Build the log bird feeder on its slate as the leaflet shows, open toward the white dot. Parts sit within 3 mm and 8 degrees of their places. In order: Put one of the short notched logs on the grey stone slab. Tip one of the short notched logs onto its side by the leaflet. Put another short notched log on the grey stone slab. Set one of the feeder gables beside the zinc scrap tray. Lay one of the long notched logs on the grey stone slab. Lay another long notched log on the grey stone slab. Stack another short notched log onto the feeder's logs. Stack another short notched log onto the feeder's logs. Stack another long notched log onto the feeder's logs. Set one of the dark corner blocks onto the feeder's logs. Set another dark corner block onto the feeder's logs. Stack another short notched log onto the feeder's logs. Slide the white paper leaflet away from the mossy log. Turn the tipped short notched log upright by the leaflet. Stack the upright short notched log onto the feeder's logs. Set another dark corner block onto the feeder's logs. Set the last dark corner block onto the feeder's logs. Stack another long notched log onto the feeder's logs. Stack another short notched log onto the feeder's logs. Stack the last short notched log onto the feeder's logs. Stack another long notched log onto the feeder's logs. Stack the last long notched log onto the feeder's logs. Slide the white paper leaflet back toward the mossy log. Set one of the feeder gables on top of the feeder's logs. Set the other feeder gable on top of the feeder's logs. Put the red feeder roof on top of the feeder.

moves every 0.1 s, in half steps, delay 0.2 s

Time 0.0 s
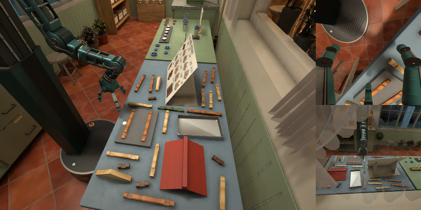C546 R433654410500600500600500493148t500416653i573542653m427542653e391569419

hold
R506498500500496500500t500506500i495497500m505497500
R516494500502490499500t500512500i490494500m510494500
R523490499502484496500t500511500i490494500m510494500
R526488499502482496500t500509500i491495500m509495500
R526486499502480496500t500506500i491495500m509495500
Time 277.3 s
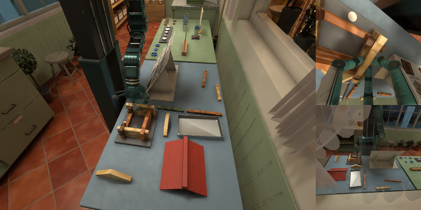C546 R472644390510597522520476595021t500478652i514508652m484509652e474567458

R503502500i499496499m501496499
R504502502i499496499m500496499
R501504504i499496499m500496499
R500506506i499496499m500496499
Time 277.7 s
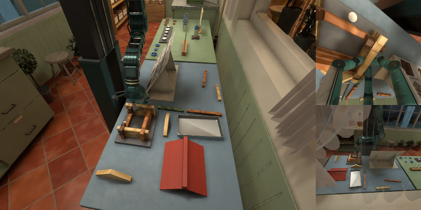C546 R472644390510597522519476595021t500478652i514508652m485509652e474567458

Ri499496499m500496499
Ri499496499m500496499
Ri499496499m500496499
Ri499496499m500496500
R500500500500500500500i499496499m500496500
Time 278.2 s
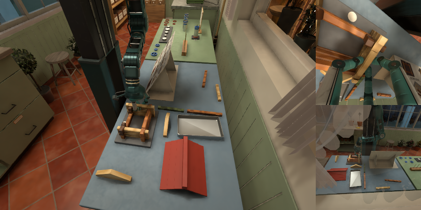C546 R472644390510597522519477595021t500478652i514508652m485509651e474567458

Ri499496499m501496499
Ri499496499m501496499
Ri499496499m500496499
R500500500i499496499m500496499
Ri499496499m500496499
Ri499496499m500496499
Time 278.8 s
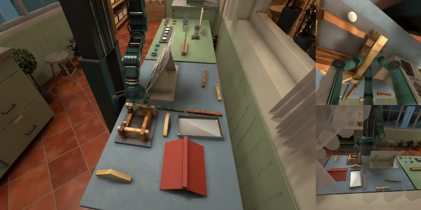C546 R472644390510597522519477595021t500478652i514508652m485509652e474567458

Ri499496499m500496499
Rt500505499i499497500m500497500
Rt500501500i500499500m500499500
Rt500499500i501500500m499500500
Ri501501500m499501500
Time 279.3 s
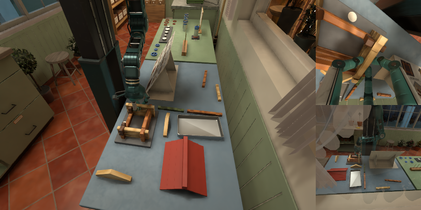C546 R472644390510597522519477595022t500478653i514508652m484509652e474567458

Rt500498500i502501500m498501500
Ri502501500m498501500
hold
hold
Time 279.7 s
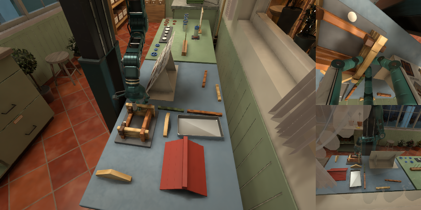C546 R472644391510597522519477595025t500475653i516509652m483510652e474567458

R500496500t500498499i502501500m498501500
R500482500t500494499i509505500m493504500
R504466502502498499500m493504500
R522450507508494494500t500498500m494503500
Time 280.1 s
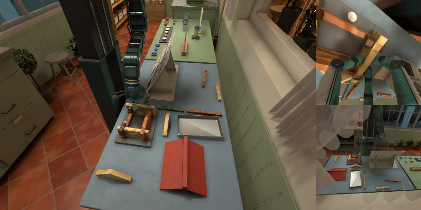C546 R472644390510597522519477595029t500473652i518510652m481511652e474567459

R545442516515486490500
R576450527525474484500
R600464538532464478500
R614480545533456477500
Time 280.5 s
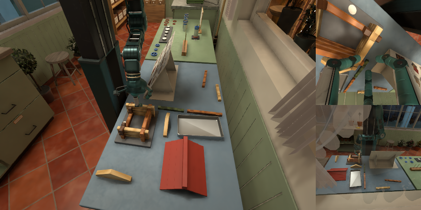C546 R478633393512595529511470595043t500470652i525515652m475515652e470567458

R618490549530452480500i501500500
R621496552526450481500
R620500558520448483500
R618502562511444485500
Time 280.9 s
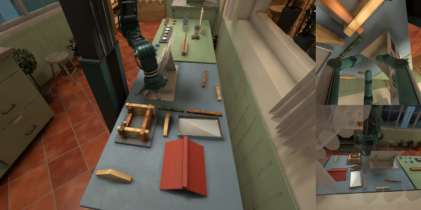C546 R502629403511584553476451584043t500470652i526515652m474515652e461570445

R618502565504442486500
R618502568496442485500
R616504569487442485500
R616502572480442483500
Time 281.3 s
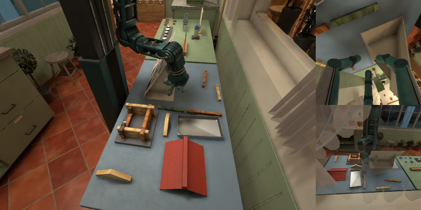C546 R526629417494580559441450563043t500470652i526515652m474515652e466573430

R615502573478444480500
R612500573473446478500
R610500574471450475500
R612500576470454473500
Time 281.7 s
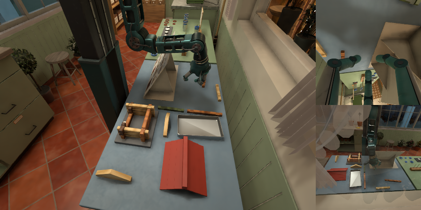C546 R549630431482589541414466538043t500470652i526515652m474515652e481573425

R610500574471456475500
R612500573474462475500
R611500571475468477500
R604498567479476481500
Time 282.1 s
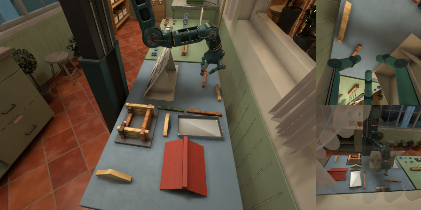C546 R572630446488598516402487512043t500470652i526515652m474515652e498569431

R596496560484482485500
R574496547491488489500
R553496534
R531498518
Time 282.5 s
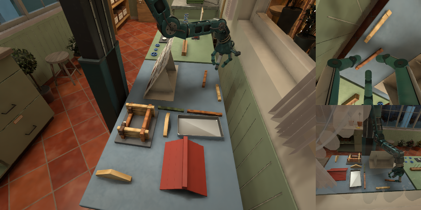C546 R593630459499600501400499496043t500470652i526515652m474515652e515560440

R516498510500500497500
hold
hold
hold
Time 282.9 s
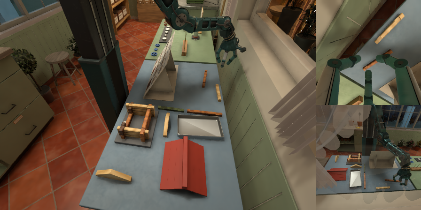C546 R599629463500600500400500495043t500470652i526515652m474515652e520557442

B499500498
B495500488
B487500470
R497498497 B480501452
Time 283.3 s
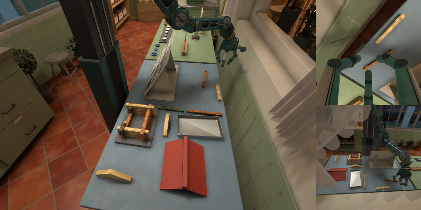C546 R599629463500600500400500495043t500470652i526515652m474515652e519557441

R495496497 B476501443
R495496497 B476501444
B480501454
B487500470
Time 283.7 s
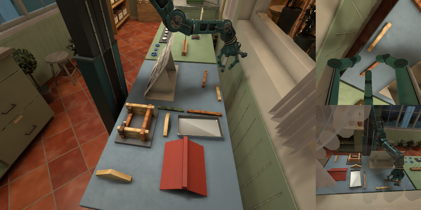C546 R593629444501600500400501509043t500470652i526515652m474515652e511557434

R507504502
R508504504
R504502502
hold
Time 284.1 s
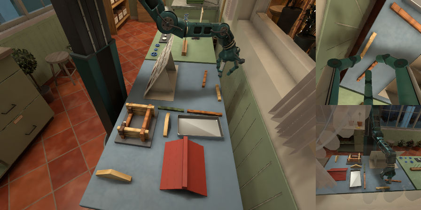C546 R589629435501600500401501517043t500470652i526515652m474515652e508557432

hold
hold
hold
hold
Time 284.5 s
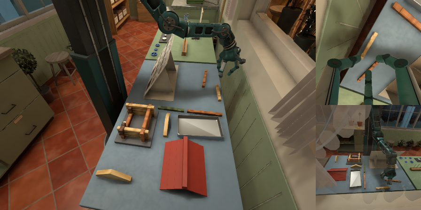C546 R590629435501600500401501516043t500470652i526515652m474515652e508557432

hold
R500506500e500506500
R500520500e500520500
R498536501e500536500
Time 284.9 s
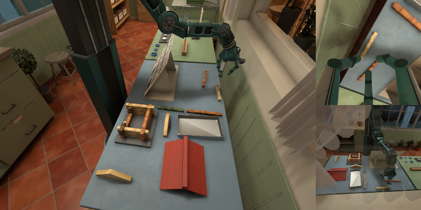C546 R590629436500600500401500516043t500470652i526515652m474515652e508557432

R500548500e500542500
R502554499e503542500
R502550499e503542500
R500544500e500544500
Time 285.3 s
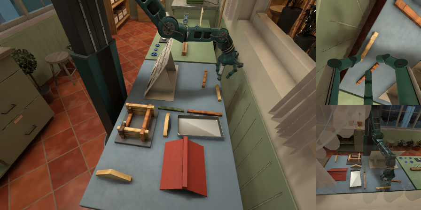C546 R590638436500600500401500516043t500470652i526515652m474515652e508565432

R498542501e500544500
R498542501e500544500
R500540500e497544500
R500528500e496546498
